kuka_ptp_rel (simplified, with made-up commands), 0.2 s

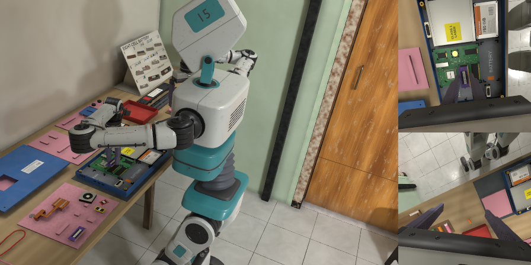R joints 96 88 -86 133 -83 97 -102, 304 -355 175, 0 0 -100, 55 83 0, 128. L joints 82 33 -93 110 -99 85 -11, 398 104 63, -1 -1 -100, -100 -1 1, 29. Torso joints 366. Base. Camera -409 1313 1094, 29 -81 -51, -91 -40 12

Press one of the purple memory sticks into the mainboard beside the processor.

R: PTP_REL {A1 0.02, A2 0.03, A3 0.01, A4 0.05, A5 0.01, A6 0.01, A7 0.02}
L: PTP_REL {A1 -0.90, A2 -0.36, A3 -0.74, A4 -0.21, A5 -1.32, A6 -0.77, A7 -0.62}
L: GRIP(17.9)
